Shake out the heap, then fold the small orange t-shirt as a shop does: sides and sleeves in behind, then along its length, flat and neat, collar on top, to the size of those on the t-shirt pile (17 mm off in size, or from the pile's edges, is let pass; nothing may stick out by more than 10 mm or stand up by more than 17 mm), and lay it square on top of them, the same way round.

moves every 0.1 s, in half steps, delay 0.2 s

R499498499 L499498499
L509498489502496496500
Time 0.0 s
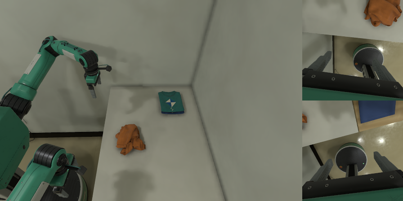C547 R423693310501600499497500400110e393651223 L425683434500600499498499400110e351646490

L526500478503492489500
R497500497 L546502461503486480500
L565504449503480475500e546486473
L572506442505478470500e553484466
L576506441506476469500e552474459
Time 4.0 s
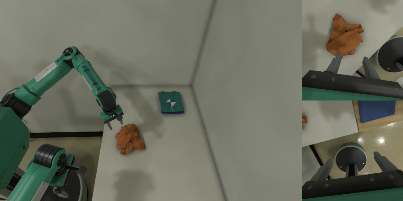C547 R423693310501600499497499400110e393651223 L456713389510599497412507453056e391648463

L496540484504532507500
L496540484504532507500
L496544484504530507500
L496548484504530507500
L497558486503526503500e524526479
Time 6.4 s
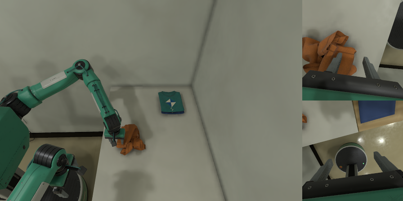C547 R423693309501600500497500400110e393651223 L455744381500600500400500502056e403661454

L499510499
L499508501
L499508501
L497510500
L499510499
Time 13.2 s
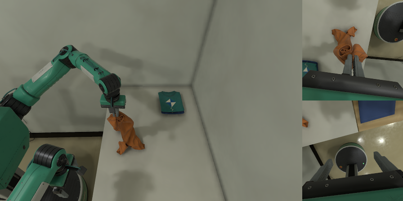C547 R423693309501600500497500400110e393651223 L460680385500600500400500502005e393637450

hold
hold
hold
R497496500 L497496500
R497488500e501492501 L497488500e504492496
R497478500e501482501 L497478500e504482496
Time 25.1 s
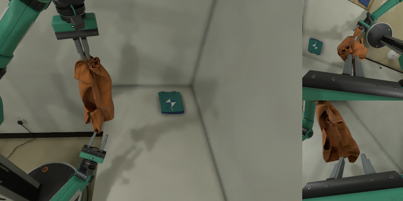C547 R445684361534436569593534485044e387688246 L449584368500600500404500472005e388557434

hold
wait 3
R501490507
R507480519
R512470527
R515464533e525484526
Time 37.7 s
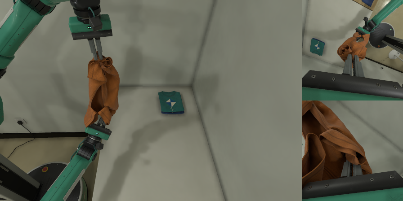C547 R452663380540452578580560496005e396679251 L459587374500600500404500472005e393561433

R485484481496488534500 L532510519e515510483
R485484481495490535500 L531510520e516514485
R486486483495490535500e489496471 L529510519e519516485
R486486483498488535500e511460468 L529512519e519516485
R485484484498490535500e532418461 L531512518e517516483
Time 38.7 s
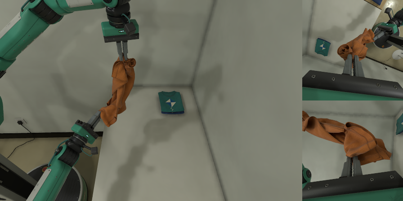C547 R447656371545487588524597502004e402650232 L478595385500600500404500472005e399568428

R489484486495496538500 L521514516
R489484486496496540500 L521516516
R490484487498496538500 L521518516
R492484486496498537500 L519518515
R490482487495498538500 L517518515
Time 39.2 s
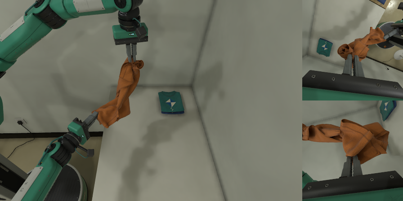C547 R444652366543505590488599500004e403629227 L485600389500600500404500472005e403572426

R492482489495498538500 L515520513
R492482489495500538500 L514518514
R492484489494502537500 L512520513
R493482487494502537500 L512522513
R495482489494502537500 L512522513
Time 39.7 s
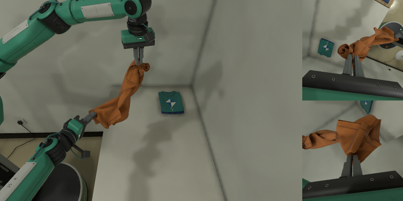C547 R443648363537523590454589496004e402606227 L491606393500600500404500472005e406576425

R495482489494502537500 L511522512
R496482490494504537500 L510522510
R496480490492504535500 L508522511
R493480490492504535500 L507524510
R495480491492506535500 L505526511
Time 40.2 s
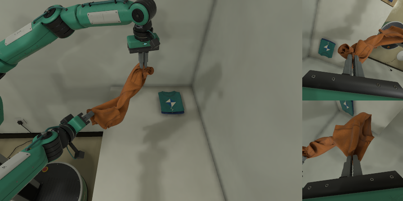C547 R442644360529540587426567493004e397583232 L495612396500600500404500472005e408580425

R495480491489506535500 L507524510e509516489
R496480490488506534500 L505524509e507514487
R496480490488508534500 L503524509
R499478490488508534500e470432564 L504526510
R497478491488508534500e472440566 L505526509
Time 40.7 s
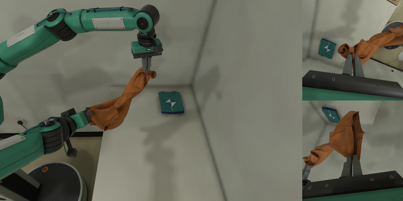C547 R442639357517555582408539494004e388561244 L498620399500600501404500472005e409583426

R497480491488510531500e476454559 L503528509
R499482490488510528500e483470543 L501524507
R497482489488508525500e492482532 L503520506
R495486491490506521500e498490524 L501516504
R497488494493504515500e502496517 L499512501
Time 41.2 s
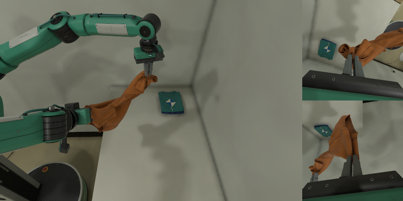C547 R442634355506567574400509500004e381549257 L500627401500600500404500472005e410586427

Re505502511
L497500500
R496498498500500500500
hold
hold
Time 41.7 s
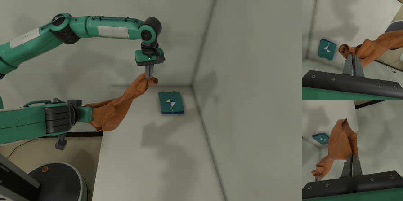C547 R442632354501571570400500502004e380548259 L500630402500600500404500472005e410587428

hold
R497500497
hold
hold
R496498498
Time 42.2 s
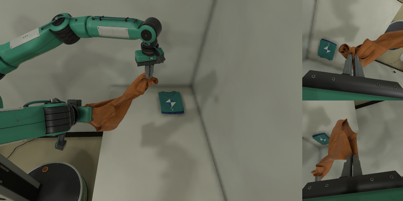C547 R442632354501571570400500502004e380548259 L500629402500600500404500472005e410587427

hold
hold
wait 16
L494498500500500500540
L494498500500500500540
L496498498500500500540
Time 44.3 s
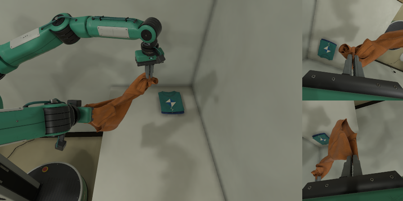C547 R442632353501571570400500502004e380548259 L500630402500600500404500472007e410587428

L496498498500500500522
hold
hold
hold
hold
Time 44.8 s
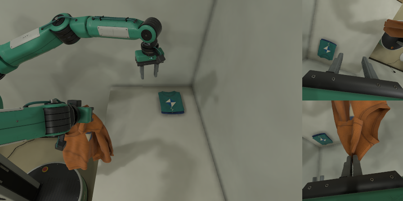C547 R442632353501571570400500502004e380548259 L500630402500600500404500472050e410587428

hold
hold
hold
hold
hold
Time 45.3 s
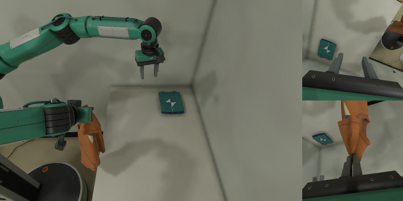C547 R442632353501571570400500502004e380548259 L500630402500600500404500472050e410587428

L489498508496506498500
L481500518490510498500
L472502529484512498500
L467504532480516500500
L463506533479518498500
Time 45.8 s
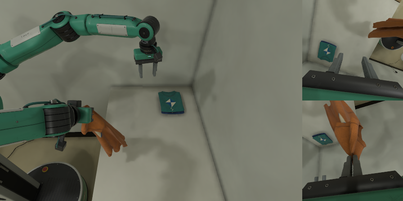C547 R442632353501571570400500502004e380548259 L497630406501600494402500478050e407587437

L460510530477518497500
L457510525477520497500
L454512519477520500500e470522559
L453512512477516500500e469520554
L452512507476514498500
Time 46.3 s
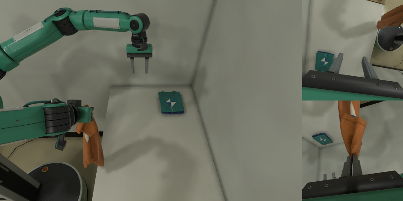C547 R441632354501571570400500502004e380548259 L487633414500596473400499496050e398592458

L450514503473508498500
L448516500470502501500
L445518497470500504500
L443522499472500502500
L442526497470502501500e454540550
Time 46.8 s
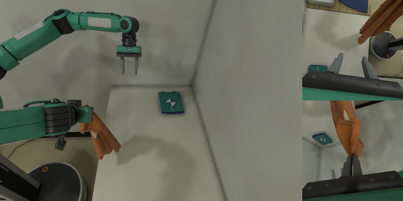C547 R441632354501571570400500502004e380548259 L474637415499587450400500502050e387601475

L441526496470502501500e452538546
L442526495473500501500
L446524496476500501500
L458518496480500502500
L468514495484500501500
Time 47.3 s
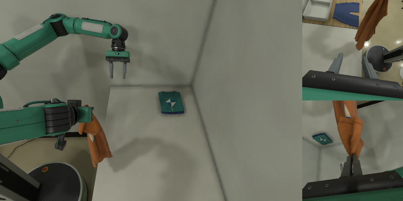C547 R441632354501571570400500502004e380548259 L459645415499571430400501502050e372612488

L482508495
hold
hold
hold
L496498498
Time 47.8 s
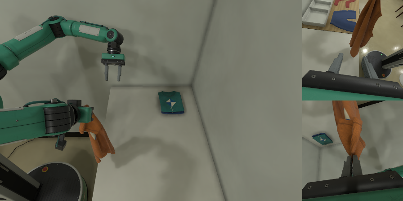C547 R442632354501571570400500502004e380548259 L455647415499566425400500502050e369615490

L496498498
hold
hold
hold
hold
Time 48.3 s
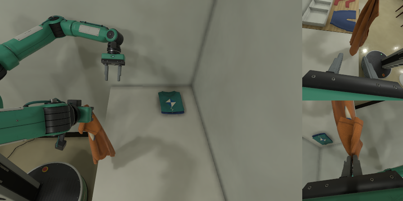C547 R441632354501571570400500502004e380548259 L455647415499566425400500502050e368615490

L499498496
hold
hold
hold
hold
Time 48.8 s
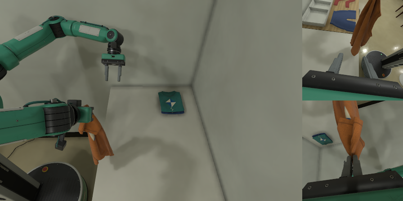C547 R442632354501571570400500502004e380548259 L455647415499566425400500502050e369615490

hold
hold
hold
hold
hold
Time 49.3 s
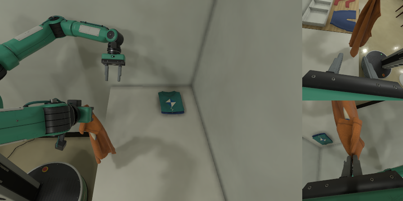C547 R442632354501571570400500502004e380548259 L455647415499566425400500502050e369615490

hold
hold
hold
hold
hold
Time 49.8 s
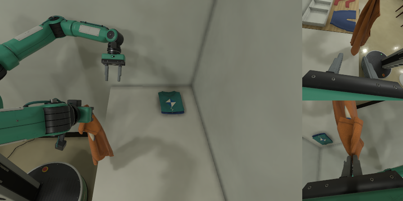C547 R442632354501571570400500502004e380548259 L455647415499566425400500502050e369615490

hold
hold
hold
hold
hold
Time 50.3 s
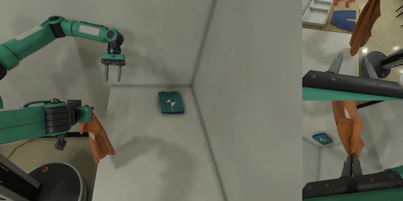C547 R442632354501571570400500502004e380548259 L455647415499566425400500502050e369615490

hold
hold
hold
hold
hold
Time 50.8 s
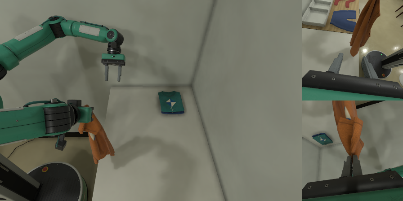C547 R442632354501571570400500502004e380548259 L455647415499566425400500502050e369615490

hold
hold
hold
hold
hold
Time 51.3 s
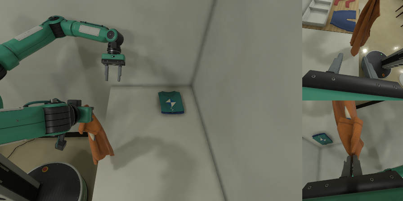C547 R442632354501571570400500502004e380548259 L455647415499566425400500502050e369615490

hold
hold
hold
hold
hold
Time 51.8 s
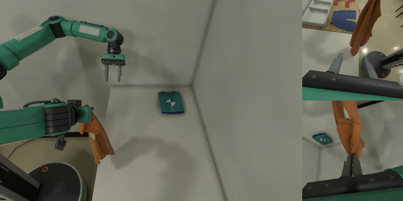C547 R442632354501571570400500502004e380548259 L455647415499566425400500502050e369615490

hold
hold
hold
hold
hold
hold
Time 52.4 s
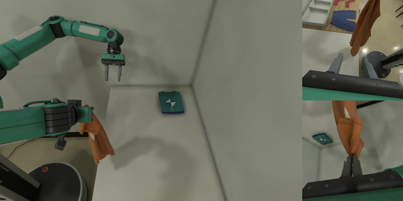C547 R442632354501571570400500502004e380548259 L455647415499566425400500502050e369615490

hold
hold
L488510484497498500490
L478524471494494500500
L471536461493490498500
L467544454493486498500e479514512
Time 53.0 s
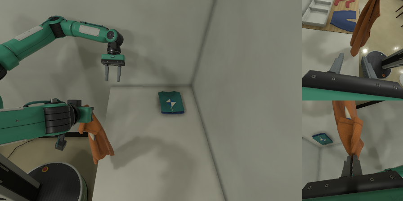C547 R442632354501571570400500502004e380548259 L454649413500565424400500501040e367616491

L463548450492486500500e480514511
L462550448490486498500e481516509
L462554445490484498500
L462552445490484498500
L462552448490486498500
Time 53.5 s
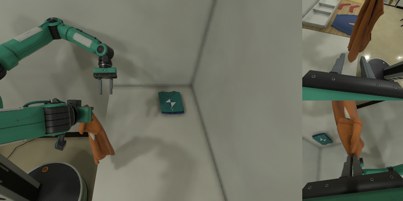C547 R441632354501571570400500502004e381548259 L445662400510559420401501488040e361621495

L462552448492486497500
L462552448492484497500
L462552448492484500500
L463546453492486500500e511512495
L467542457493488498500e517508492
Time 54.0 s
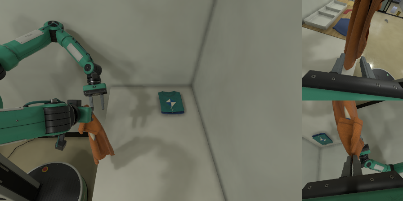C547 R441632354501571570400500502004e381548259 L436677386523552418404501473040e359626495

L475532466494492497500e519508491
L481524474496494498500
L486512486497496500500
hold
hold
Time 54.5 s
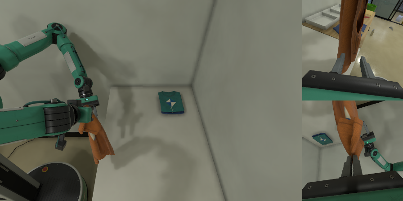C547 R442632354501571570400500502004e381548259 L429687377531547417406500465040e362627494

hold
hold
L502502490500500500505
L505508482
L506514472503500500500
L508516468
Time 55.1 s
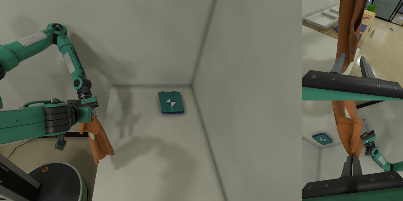C547 R441632354501571570400500502004e381548259 L429688376531546417406500465045e364628493

L508516465
L506516466
L508516468
L508516468
L505514473
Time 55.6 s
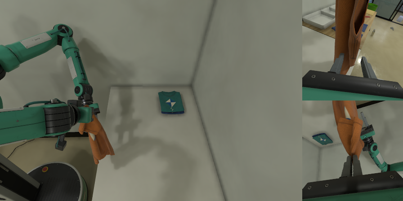C547 R442632354501571570400500502004e381548259 L432693368531547417406500465045e376626486

L503508480
L500502489
hold
hold
hold
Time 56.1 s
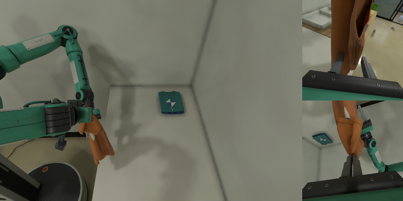C547 R442632354501571570400500502004e381548259 L434695363531547417406500465045e381625482

hold
hold
hold
hold
hold
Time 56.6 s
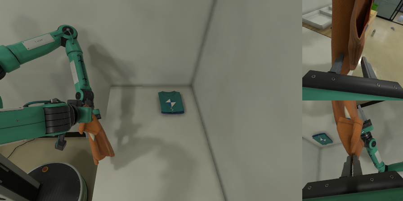C547 R442632354501571570400500502004e381548259 L434695363531547417406500465045e381624482

hold
hold
hold
L497498497500500500460
L497498497500500500460
L497498497501500499460
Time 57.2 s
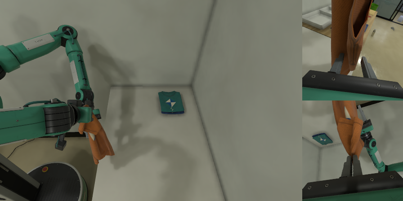C547 R442632354501571570400500502004e381548259 L434695363531547417406500465042e381625482

L497498497501500499490
L497498497500500500495
hold
hold
hold
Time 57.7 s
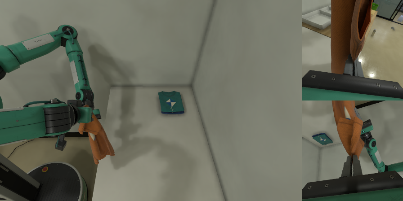C547 R442632354501571570400500502004e381548259 L434696363531547417406500465002e381625482

hold
hold
hold
hold
hold
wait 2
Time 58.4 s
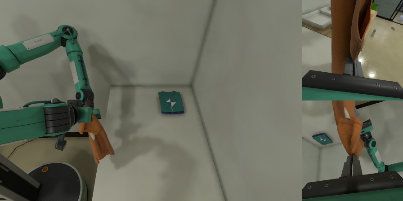C547 R442632354501571570400500502004e381548259 L434696363531547417406500465002e381625482

hold
hold
hold
hold
R500498494 L501490504506500500500
R504498490499500499500e507512493 L507482510511502500500
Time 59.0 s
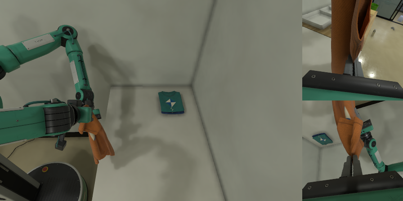C547 R442632354501571570400500502004e381548259 L434696363531547417406500465002e381625482

R509498486e509514489 L511474517517504500500
R510498485497500497500e509512492 L515470524521506502500
R512498483496500496500e509508495 L518466530523506500500e503428486
R512500483496500496500e509508495 L518468536524506499500e499432487
R512500483497502497500e509510495 L519466537525506501500e492450494
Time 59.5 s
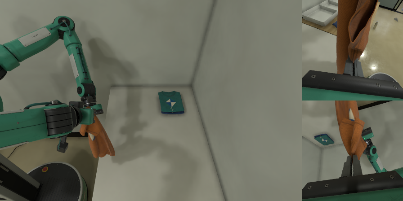C547 R445632351503573568400502502004e382549257 L438689369527560425405505469002e383607480

R513498485497502497500e509510495 L518466539524506502500e487474504
R513498485496500496500e509510495 L519464540523506500500e484490510
R513500485496500496500e510510493 L520460539524506499500e484502512
R512500483494500497500e510510493 L520456539525506501500e488508511
R512498483494500497500e509510495 L520452539524506502500e493504507
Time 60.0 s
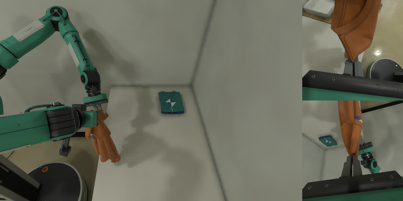C547 R449633347506575566400505502004e383551254 L443680380523575438403510476002e378600482

R512498483497500497500e509510495 L520446536523506500500e496488498
R512498483497500497500e509510495 L521442533523506500500
R513498482496500496500e510510493 L521438530525506501500
R513500482496500496500e510512493 L523436527525506501500
R513500482497502497500e509512495 L524436522525506501500
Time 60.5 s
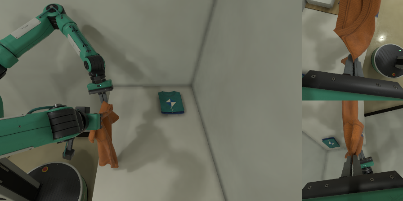C547 R453633343508578562400508502004e384553252 L450665391519587455402513484002e376595481

R513500485497502497500e509512495 L522438517524506502500
R513498485496500496500e509512495 L522436515523506500500
R512498483496500496500e510512493 L522436512524506499500
R512498483496500496500e510512493 L521438508524506499500
R512498483496500496500e511512495 L520440503524506502500
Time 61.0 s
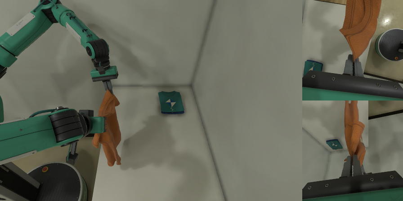C547 R457633339511580560401511502004e385555250 L457648396517595474401515493002e379583473

R510500485497500497500e510512496 L518446499523504500500
R510500487497500497500e510512496 L517452498520504500500
R507500490e511514495 L511464497516504499500
R504498493499500499500e510514493 L509472497511504500500
R500498494e507510496
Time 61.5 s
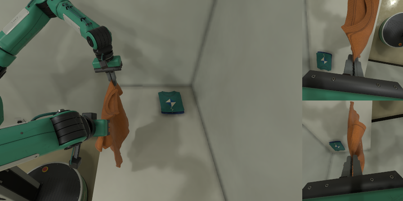C547 R461634336513581557401514502004e386557248 L462635396515599492401515500002e383573463

Re506506500 L499494499
L497498500501500499500
hold
hold
hold
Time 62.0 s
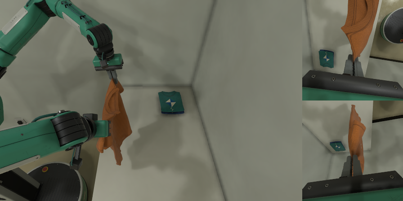C547 R461634335513581557401514502004e386557247 L463634396515599495401515502002e384572461

hold
hold
hold
hold
hold
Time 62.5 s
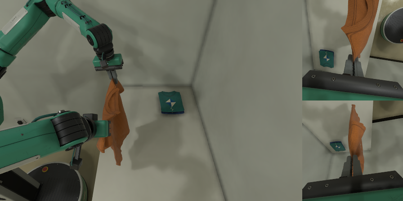C547 R461634335513581557401514502004e386557247 L463634396515599495401515502002e384572461

hold
hold
hold
hold
hold
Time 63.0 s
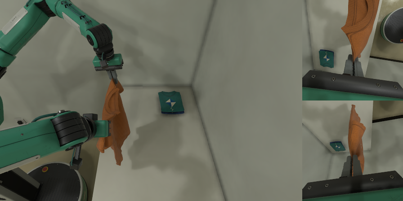C547 R461634335513581557401514502004e386557247 L463634396515599495401515502002e384572461

hold
hold
hold
hold
hold
